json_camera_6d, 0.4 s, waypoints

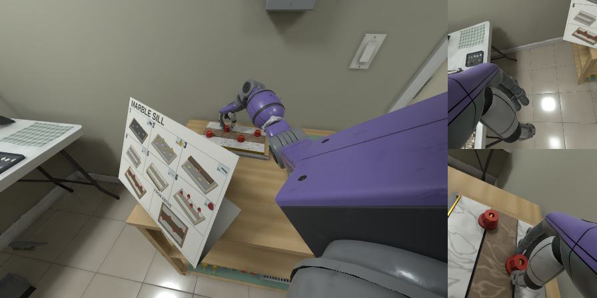R 17 -109 749, 0 75 66, -85 -35 40, 23, tips 15 28 125, 24 66 126, 6 66 126, -10 40 66. L -538 18 16, 14 94 30, 30 25 -92, 30, tips 15 -24 125, 23 -69 125, 6 -69 125, -10 -40 66. Base. Head -49 41. Camera 459, 0 -75 -66
{"right": {"position": [0.017, -0.109, 0.749], "rotation": [-0.528, 0.557, -0.641, -0.849, -0.347, 0.398], "gripper": 0.023, "thumb": [0.015, 0.028, 0.125], "index": [0.024, 0.066, 0.126], "middle": [0.006, 0.066, 0.126], "ring": [-0.010, 0.040, 0.066]}, "left": {"position": [-0.538, 0.018, 0.016], "rotation": [0.943, -0.220, 0.251, 0.303, 0.250, -0.920], "gripper": 0.030, "thumb": [0.015, -0.024, 0.125], "index": [0.023, -0.069, 0.125], "middle": [0.006, -0.069, 0.125], "ring": [-0.010, -0.040, 0.066]}, "base": [0.000, 0.000, 0.000], "head": [-0.847, 0.721]}

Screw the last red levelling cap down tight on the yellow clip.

{"right": {"position": [0.017, -0.107, 0.749], "rotation": [-0.790, 0.406, -0.459, -0.613, -0.516, 0.599], "gripper": 0.004, "thumb": [0.015, 0.038, 0.122], "index": [0.023, 0.061, 0.125], "middle": [0.006, 0.060, 0.124], "ring": [-0.010, 0.040, 0.063]}, "left": {"position": [-0.537, 0.018, 0.016], "rotation": [0.943, -0.220, 0.251, 0.303, 0.250, -0.920], "gripper": 0.030, "thumb": [0.015, -0.024, 0.125], "index": [0.023, -0.069, 0.125], "middle": [0.006, -0.069, 0.126], "ring": [-0.010, -0.040, 0.066]}, "base": [0.000, 0.000, 0.000], "head": [-0.845, 0.721]}
